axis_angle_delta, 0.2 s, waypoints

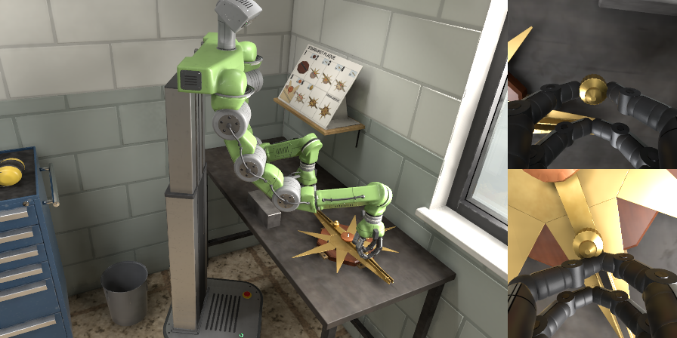R 591 -224 874, 0 -1 -100, 98 22 0, 0, tips 17 1 138, 18 6 143, -18 4 143, -18 -5 143. L 362 24 925, -1 0 -100, -57 82 0, 18, tips 18 17 146, 18 -17 146, -18 -5 142, -18 6 142. Base. Camera 241 -1457 1864, -5 88 -48, 100 9 5

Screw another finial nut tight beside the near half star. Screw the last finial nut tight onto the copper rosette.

right position: -0.4 0.6 0.2; rotation: 0.79 0.29 0.54 1.0; gripper: 0.0; thumb: 0.1 0.6 -0.3; index: 0.0 -2.6 -1.7; middle: 0.0 -2.5 -1.7; ring: 0.0 2.6 -1.7
left position: -0.2 0.3 0.0; rotation: 0.01 -0.31 -0.95 0.4; gripper: 0.4; thumb: 0.0 -1.8 -0.8; index: 0.0 2.5 -1.1; middle: 0.0 1.1 -0.6; ring: 0.0 -1.0 -0.5
base: 0.0 0.0 0.0
